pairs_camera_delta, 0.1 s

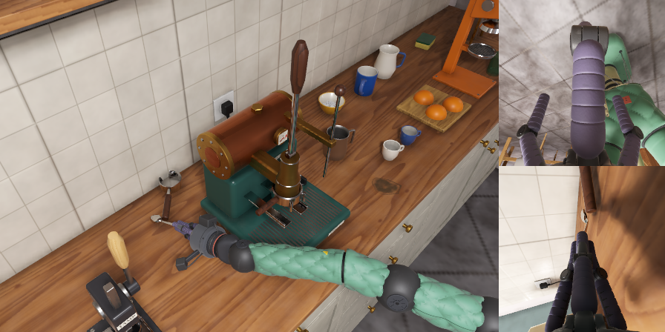R -194 164 1157, -75 -21 63, 55 33 77, 5. L 120 558 772, 0 71 71, 2 -70 71, 102. Camera 995, 0 -71 -71

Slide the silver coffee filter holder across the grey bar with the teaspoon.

R: position x=+13 y=-3 z=+2 rotation rx=-0.6 ry=+1.0 rz=+1.1 grip=-5 | L: position x=+0 y=+0 z=+0 rotation rx=+0.1 ry=+0.0 rz=+0.0
